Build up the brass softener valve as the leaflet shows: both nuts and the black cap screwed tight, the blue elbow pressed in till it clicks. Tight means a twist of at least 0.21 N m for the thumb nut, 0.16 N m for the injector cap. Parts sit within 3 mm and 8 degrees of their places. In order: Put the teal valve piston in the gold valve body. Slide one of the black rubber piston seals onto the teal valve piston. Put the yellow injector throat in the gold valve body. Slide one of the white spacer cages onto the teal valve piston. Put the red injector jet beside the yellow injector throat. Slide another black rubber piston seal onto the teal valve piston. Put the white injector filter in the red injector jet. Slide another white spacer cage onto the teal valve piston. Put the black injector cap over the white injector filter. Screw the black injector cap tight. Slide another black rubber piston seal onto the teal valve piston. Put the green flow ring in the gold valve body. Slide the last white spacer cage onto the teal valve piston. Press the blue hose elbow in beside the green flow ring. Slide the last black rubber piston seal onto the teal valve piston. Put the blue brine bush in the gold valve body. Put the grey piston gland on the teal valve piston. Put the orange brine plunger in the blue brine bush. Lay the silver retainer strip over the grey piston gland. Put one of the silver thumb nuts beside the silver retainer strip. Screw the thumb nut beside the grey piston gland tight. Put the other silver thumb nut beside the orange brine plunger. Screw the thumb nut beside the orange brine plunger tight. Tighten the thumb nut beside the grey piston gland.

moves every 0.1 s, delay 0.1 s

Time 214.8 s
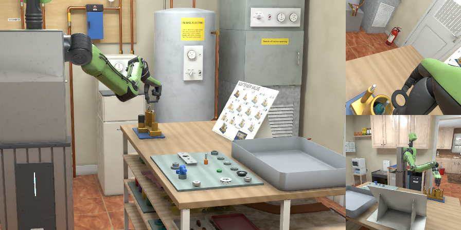C510 R479598905502600500580498559022t515521624i515572625m506544568r490541561e452572819

hold
hold
R494500503500498501500
R490500506500497501500
R490505506500497501500
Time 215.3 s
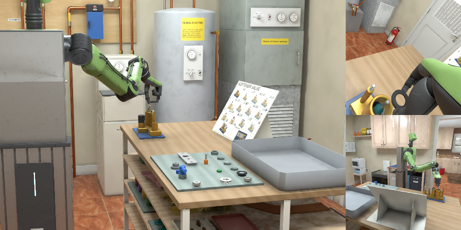C510 R478598906501600500580499560022t515521624i515572625m506544568r490541561e451572820

R493511504500498501500
R497515502
R500515500500499500500
R500516500
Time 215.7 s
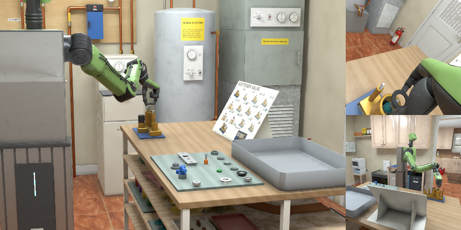C510 R476603907500600500578500562022t515521624i515572625m506544568r490541561e450573819

R499515500500499500500
R499509500500499500500
hold
R500500500
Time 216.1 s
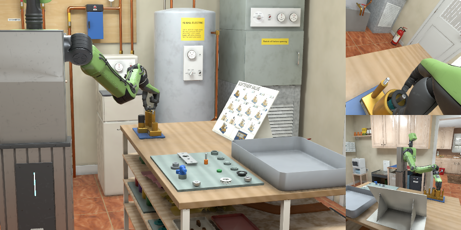C510 R476607907500600500577500563022t515521624i515572625m506544568r490541561e449575819

hold
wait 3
R499500501
hold
hold
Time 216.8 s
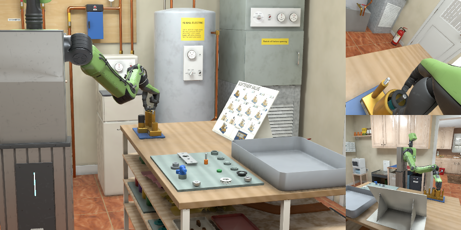C510 R476608907500600500577500564022t515521624i515572625m506544568r490541561e449575819

hold
R499501500
R499502500500499500500
hold
hold
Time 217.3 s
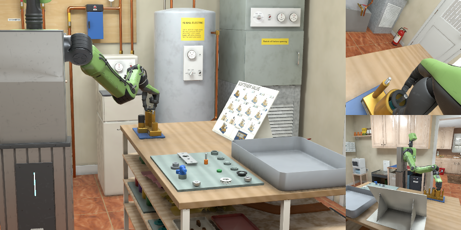C510 R476608907500600500577500564022t515521624i515572625m506544568r490541561e449575819

hold
Rt500502500i501497500
Rt501500500i500499500
Rt500498500i500502500
Rt500497500i500503500
Ri500503500
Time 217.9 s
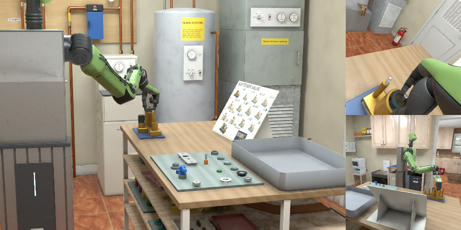C510 R476608907500600500577500564024t515520625i515573625m506544568r490541561e449575819

Rm500500501r500500501
Rm500500503r500499503
Ri500501500m500499505r500499504
hold
